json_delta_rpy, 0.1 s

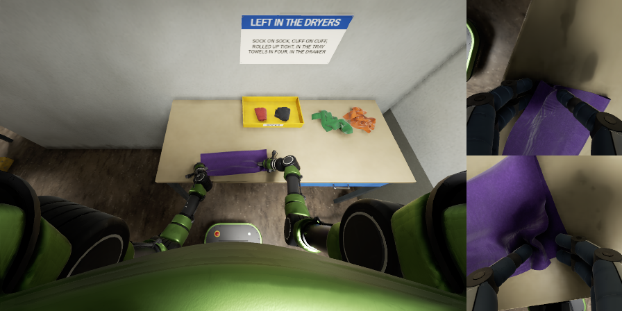R 508 -198 843, 28 8 -96, -21 -97 -14, 30, tips 0 -24 146, 12 23 147, -12 22 146. L 471 191 843, 28 11 -95, 90 33 30, 30, tips 0 25 146, 12 -24 147, -12 -21 147. Base. Head 0 63. Camera 96 0 1814, 45 0 -89, 0 -100 0

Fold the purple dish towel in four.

{"right": {"position": {"x": 0.1, "y": -0.5, "z": -0.7}, "rotation": {"roll": -0.5, "pitch": 0.8, "yaw": 0.1}, "grip": 0.42, "thumb": {"thumb_x": 0.0, "thumb_y": 1.1, "thumb_z": 0.8}, "middle": {"middle_x": 0.0, "middle_y": 2.3, "middle_z": 0.1}}, "left": {"position": {"x": -1.3, "y": -0.5, "z": -0.8}, "rotation": {"roll": -0.8, "pitch": 2.6, "yaw": 0.0}, "grip": 0.41, "thumb": {"thumb_x": 0.0, "thumb_y": -1.0, "thumb_z": 0.7}, "index": {"index_x": 0.0, "index_y": 1.2, "index_z": 0.6}, "middle": {"middle_x": 0.0, "middle_y": 0.6, "middle_z": 1.0}}}
